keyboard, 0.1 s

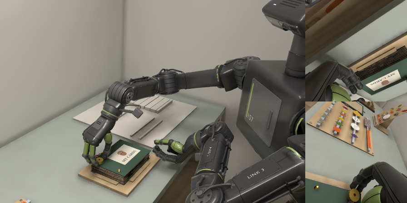R -130 613 849, 4 100 -1, -70 2 -71, 23, tips 14 28 124, 23 65 125, 6 66 125, -9 40 60, -22 39 54. L 56 589 903, -91 0 42, -4 -99 -11, 14, tips 15 -32 124, 24 -61 125, 6 -61 125, -10 -40 66, -22 -40 59. Base. Camera 1528, 3 42 90, 100 -7 0

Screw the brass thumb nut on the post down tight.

R> k1 q9 x1
